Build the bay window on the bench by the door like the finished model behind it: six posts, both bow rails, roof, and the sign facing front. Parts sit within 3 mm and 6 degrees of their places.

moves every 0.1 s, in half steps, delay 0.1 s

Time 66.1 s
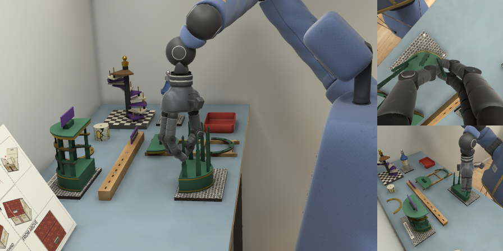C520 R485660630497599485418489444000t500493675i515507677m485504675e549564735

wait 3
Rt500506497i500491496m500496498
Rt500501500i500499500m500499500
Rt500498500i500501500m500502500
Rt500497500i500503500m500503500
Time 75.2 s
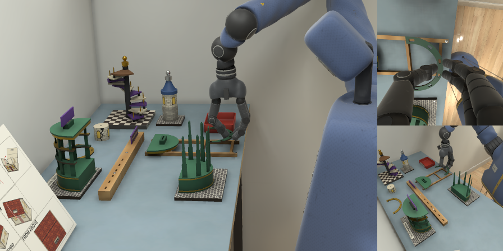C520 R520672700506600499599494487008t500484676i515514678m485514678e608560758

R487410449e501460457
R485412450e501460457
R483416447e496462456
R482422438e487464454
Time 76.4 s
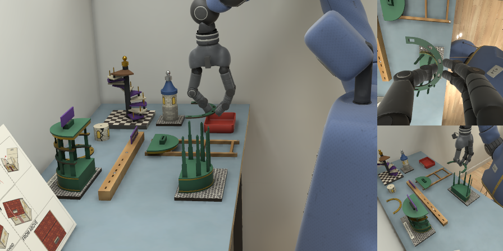C520 R506638653506600500599494487008t500484676i515514678m485514678e589537726

R484516444e455508488
R491526468e469512503
R497522488
hold
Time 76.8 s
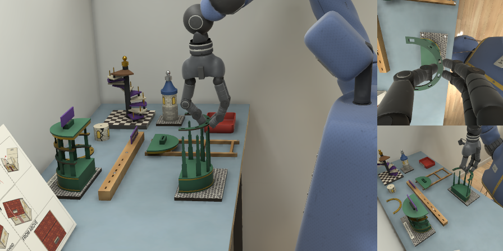C520 R502642641506600500599494487008t500484676i515514678m485514678e579538720

hold
R501498497
hold
hold
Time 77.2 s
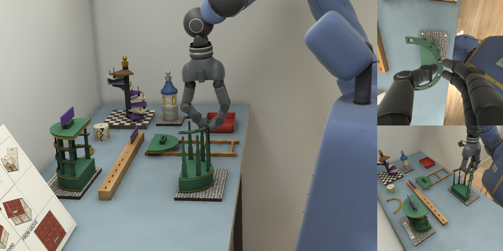C520 R502643640506600499599494487008t500484676i515514678m485514678e578538721

R501504497
R502508496498502501500
R502510496
R501510497
R501512497
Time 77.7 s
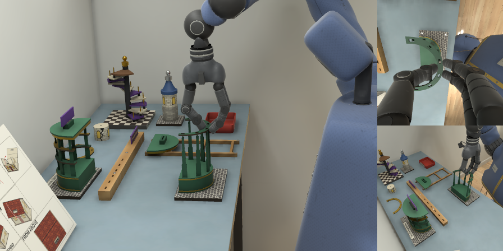C520 R502645640505600498599494486008t500484676i515514678m485514678e577540723

R501510497
R501506497
hold
hold
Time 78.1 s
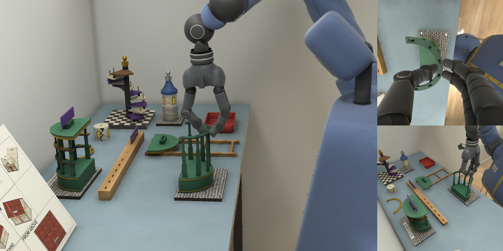C520 R502647640506600498599494486008t500484676i515514678m485514678e576541724

hold
hold
R501514497
R501532497
R501540497
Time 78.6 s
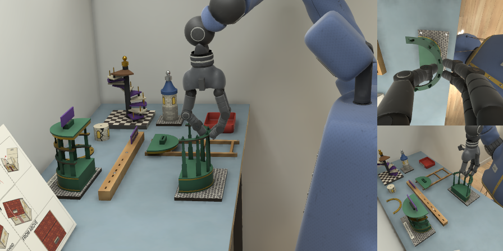C520 R502650640505600498599494486008t500484676i515514678m485514678e575541724

R501542497
R501542497e478514507
R501540497
R501536497
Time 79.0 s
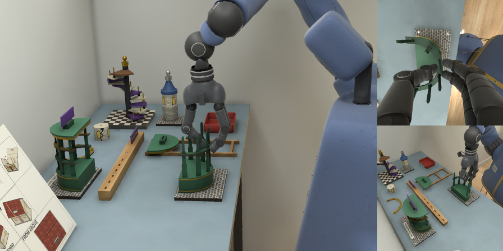C520 R502659640506600499599494486008t500484676i515514678m485514678e570545726

R502530499
R501516497
R501504497
R501498497502500499500
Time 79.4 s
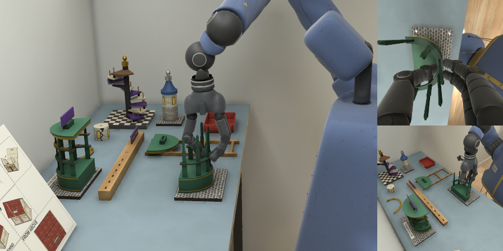C520 R502665640506600498599494486008t500484676i515514678m485514678e566547727

hold
hold
hold
Rt500506499i500495499m500496499
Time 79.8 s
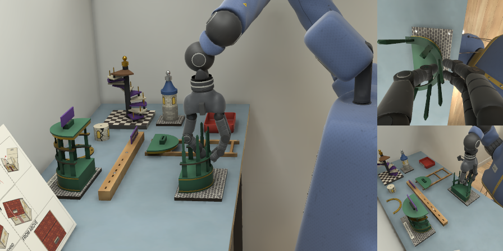C520 R502665640506600499599494486008t500484676i515514678m485514678e566547727

Rt500489505i500515505m500512504
Rt500460509i500534507m500546507
R501500497t500441505i500564502m500563503
Rt500442497i500560496m500550499
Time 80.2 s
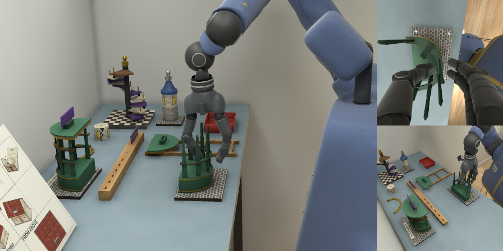C520 R502665640506600499599494486056t500460684i515536684m485541685e566547727

Rm500528495
Rt500480493i500520494m500520494
Rt500490496
Rt500493497
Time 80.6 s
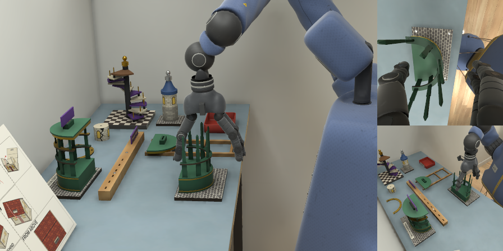C520 R502665640506600499599494486152t500412678i515588679m485585680e565547727

R501486497t500506499i500492500m500493499
R501466497t500512500i500488500m500488500
R501440497t500512500i500489500m500489500e535478492
R501416497t500510499i500490499m500489499e550468485
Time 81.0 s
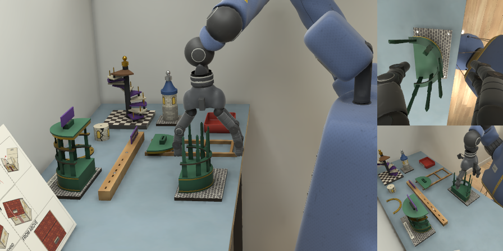C520 R502660640506600499599494486139t500418677i515580679m485579679e567546726

R494406502t500507500i500489500m500489500e551466480
R481410512t500506500i500489500m500489500e543468475
R459432528501500502500t500506500i500488500m500488500
R433466547t500507500i500488500m500489500
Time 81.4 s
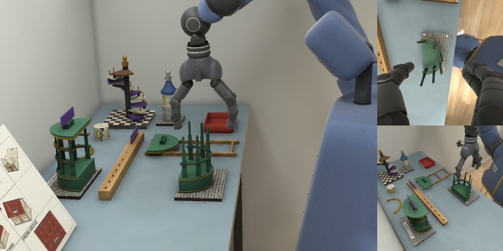C520 R499641643505600498599494486117t500428677i515567678m485566678e578539722

R419492556t500507500i500488500m500489500
R414500562t500508500i500488500m500488500e472502482
R415502561502500503500t500509500i500488499m500488499e471500480
R415502561t500509499i500488493m500488493e468504483
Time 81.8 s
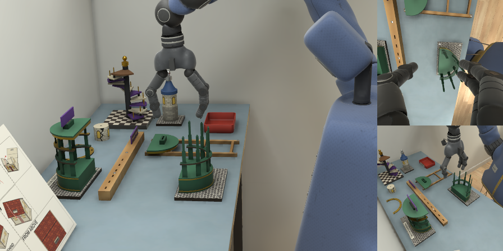C520 R482639656506600498599494486093t500437677i515552678m485552678e575538718

R415510561t500509499i500488487m500488487
R417520560t500509500i500488484m500488484
R420532557502500503500t500510498i500489489m500489489
R421544555503500505500t500512490i500489494m500490494
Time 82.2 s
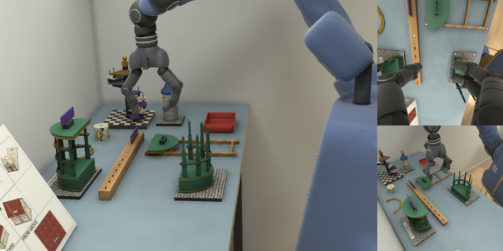C520 R463641669505600498599495486065t500448676i515535663m485535663e566540715

R424550553t500512486i500490498m500490498e446530501
R428554550t500512485i500494499m500494499e445532499
R426554551502500503500t500510491i500496500m500496500e443536503
R426556551t500508496
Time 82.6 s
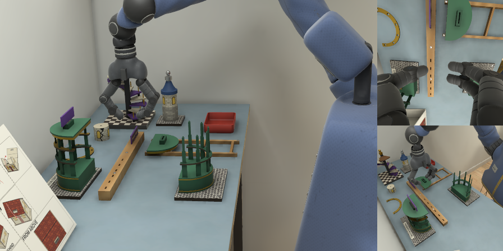C520 R446652681503600499599496486038t500464661i515525660m485525660e554546714

R426556551502502503500t500506499
R426556551t500505500
R426556551503500505500t500504500
R428554550t500504499i500499499m500499499
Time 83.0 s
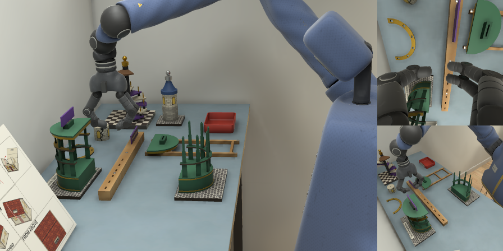C520 R430664693502600499599497485029t500472659i515524660m485524660e541555714

R429552549t500502500i500499500m500499500
R435548546502500503500t500501499i500498499m500498499e440566510
R447540536t500501500i500501500m500500501
R462530526m500501500
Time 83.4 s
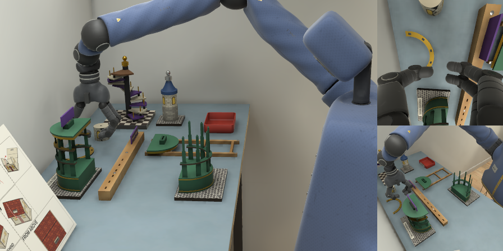C520 R415675704501600499599499486026t500475658i515522660m485523660e528566714

R480514513t500500501i500501501e477532508
R494504502e489522512
Re495510503
hold
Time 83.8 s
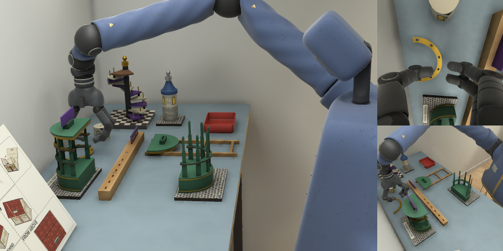C520 R411678707500600500599500486027t500475659i515524660m485524660e524572715

hold
hold
R501516497
R501534497
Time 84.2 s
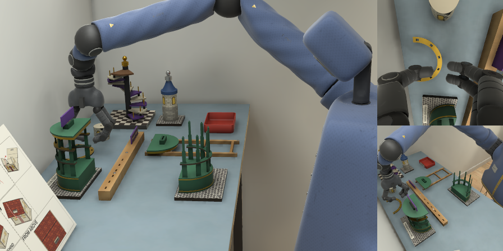C520 R411679707500600500599500486027t500475659i515524660m485524660e524572715

R501540497
R501534497
R501526497
R502522496
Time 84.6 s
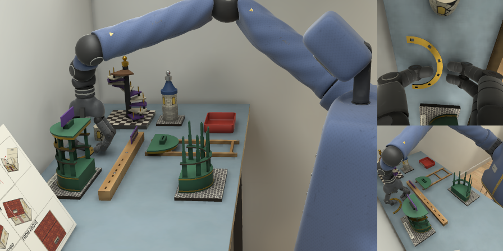C520 R411687707500600500599500486027t500475659i515524660m485524660e522576718

R502514496
hold
hold
Rm500500501
hold
Ri500501501
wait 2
Rt500505500i500496500m500495500
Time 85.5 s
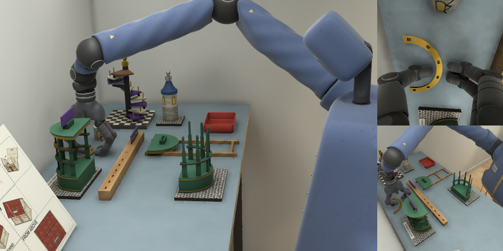C520 R411689707500600500599500486026t500475658i515523660m485524660e522578719

R499504498
R500506500i500495500
R502504499t500503501i500496501m500496501
Ri500496501m500496501
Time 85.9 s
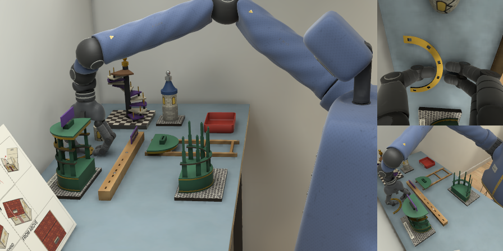C520 R411689707500600500599500486017t500479658i515519659m485519659e522578719

Rt500502501i500496501m500496501
Rt500503500i500496500m500495500
Rt500504500i500495500m500495500
Rm500496500
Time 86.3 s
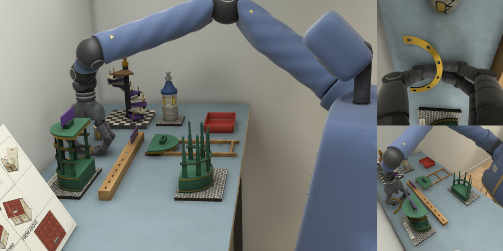C520 R411689707500600500599500486010t500482658i515515659m485514659e522578719

Rt500503501i500496501m500496501
Rt500499500i500501500m500500501
Rt500501499i500499499m500499499
R501500497
R501488497t500503499i500498499m500498499
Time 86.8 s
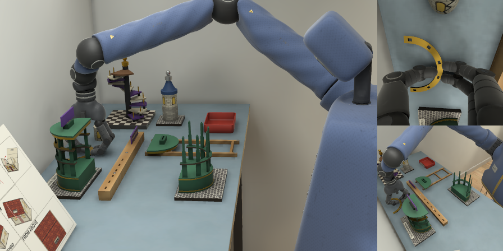C520 R411689707500600500599500486007t500483658i515513659m485512659e522578719

R501470497i500498500
R501452497
R511438491t500503499i500497499m500497499
R523426481
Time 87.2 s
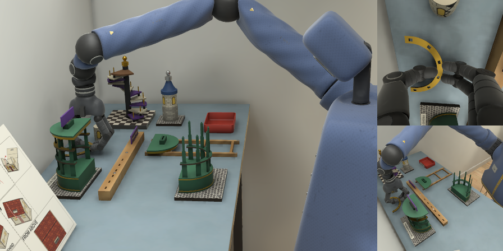C520 R411684707500600500599500486007t500484658i515513660m485512659e523575717

R541422467
R560430453e548448498
R572438445
R575440443
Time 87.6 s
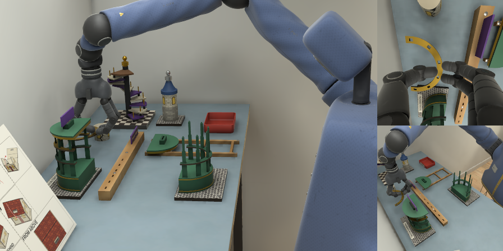C520 R420669700500600500599501486006t500483658i515512660m485512660e532564716

R575444443
R575444443
R575442443
R577440442
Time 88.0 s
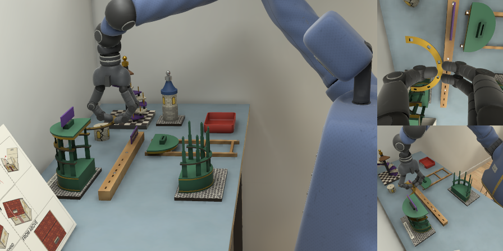C520 R436656689499600501599501486006t500483659i515512660m485512660e545555719

R576444440e551466498
R578448439499498498500e553468497
R579458438e547474503
R583470436e544482513
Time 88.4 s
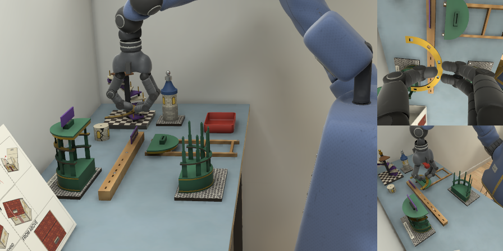C520 R453644676499600501599501486006t500483659i515512660m485512660e558547719

R584484435e538490516
R586494434e535496518
R589496432e532496520
R589498432e529498520
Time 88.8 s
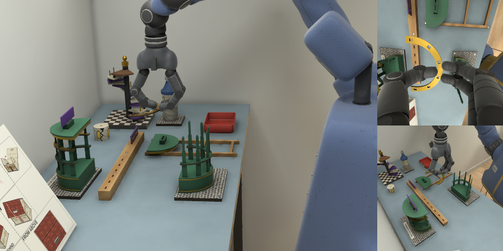C520 R471640663499600501599501486006t500483659i515512660m485512660e568543722

R588500433e525500517
R588500433e521500515
R581502437e519502514
R572508442e511504514
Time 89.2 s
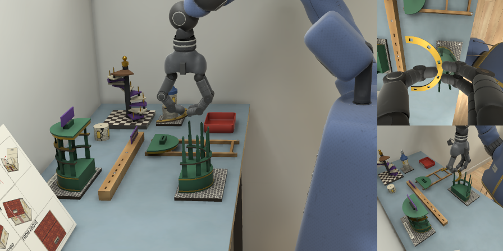C520 R491640649499600501599501486006t500483659i515512660m485512660e575542725

R553516457
R529524475
R511524488
hold
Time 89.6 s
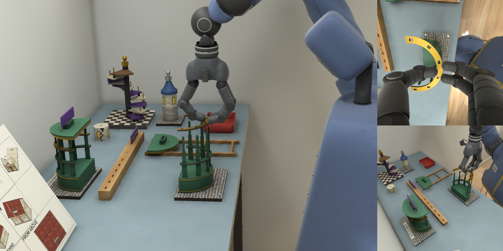C520 R503644640499600501599501486006t500483659i515512660m485512660e575542726

hold
hold
hold
hold
R499502498502498506500
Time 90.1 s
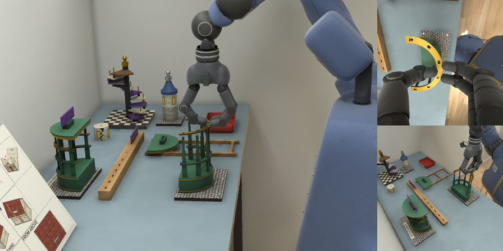C520 R503645640500600500599500486006t500483659i515512660m485512660e574543727

R499506498502498511500
R501508497503500508500
R501510497502500503500
R501512497
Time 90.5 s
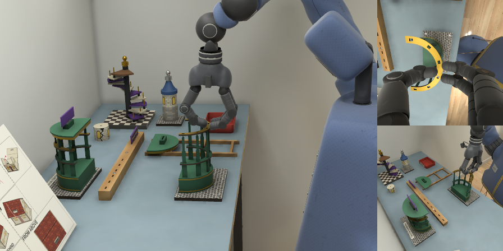C520 R503647640495600501599505487006t500483659i515512660m485512660e575543728

R501512497
R501506497
hold
hold
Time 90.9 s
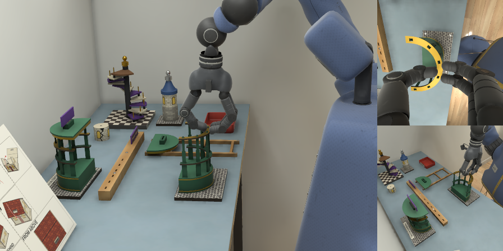C520 R503649640495600502599505487006t500483659i515512660m485512660e574544728

hold
hold
R501518497
R501534497e485510507
R501538497501500502500
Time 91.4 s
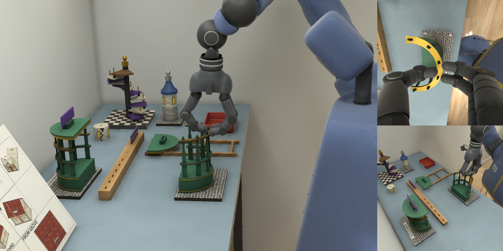C520 R503652640495600502599506487006t500483659i515512660m485512660e573545728

R501530497
R501518497t500504498m500497500
hold
hold
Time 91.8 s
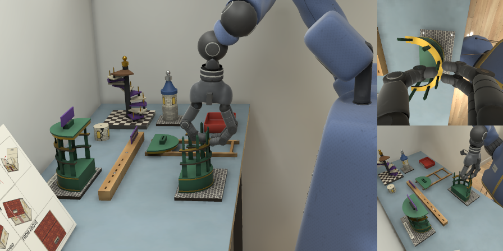C520 R503658640494600502599506487006t500483658i515512660m485512660e570547729

R501500497
hold
hold
Rt500502499i500498499m500499499
Rt500500499i500499500m500499500
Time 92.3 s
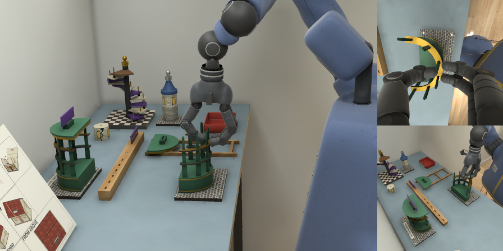C520 R503657640494600502599507487006t500483658i515512660m485512661e570547729

Rt500498500i500502500m500502500
Rt500497500i500503500m500503500
Rt500496500i500505500m500505500
Rt500492500i500509500m500510500
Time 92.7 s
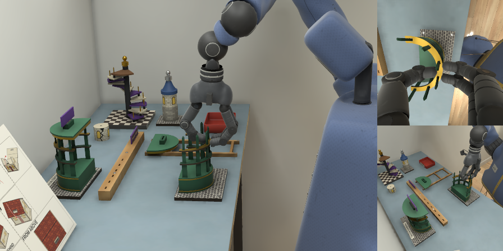C520 R503658640494600502599506487010t500481658i515514660m485514660e570547729

Rt500491500i500511500m500512500
Ri500509500
hold
hold
